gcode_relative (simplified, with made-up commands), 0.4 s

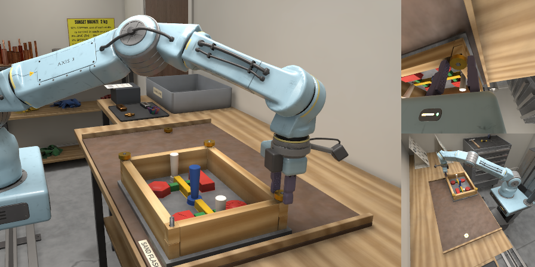R 583 -443 100, 0 0 -100, -11 -99 0, 37. Base. Camera 161 -979 445, 39 86 -32, 91 -41 1

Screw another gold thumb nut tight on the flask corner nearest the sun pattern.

G91 G1 X12.9 Y5.4 Z-0.4 A-0.1 B0.0 C48.9 S36.5
